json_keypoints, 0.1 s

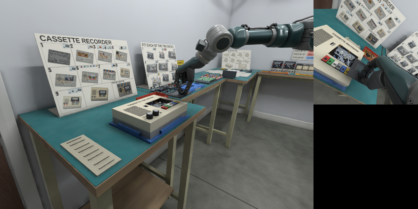R 501 -246 99, 0 1 -100, 100 7 0, 5, tips 15 37 125, 24 57 126, 7 58 125, -10 42 56, -22 42 51. Base. Camera 180 279 253, 62 -70 -34, -74 -67 3
{"arm": {"points": [501.1, -247.5, 218.8, 488.5, -246.9, 98.8, 513.7, -245.1, 98.8], "thumb": [14.6, 37.0, 124.6], "index": [23.8, 57.0, 125.5], "middle": [6.6, 57.6, 124.9], "ring": [-10.4, 42.0, 56.2], "little": [-22.0, 42.0, 51.3]}, "base": [0.0, 0.0, 0.000]}

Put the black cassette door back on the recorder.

{"arm": {"points": [510.1, -197.5, 218.1, 500.1, -197.4, 98.1, 520.0, -195.7, 98.1], "thumb": [16.7, 51.6, 119.8], "index": [22.1, 48.6, 122.6], "middle": [6.1, 51.1, 122.0], "ring": [-10.6, 42.2, 56.1], "little": [-21.6, 42.0, 51.2]}, "base": [0.0, -0.1, -0.001]}
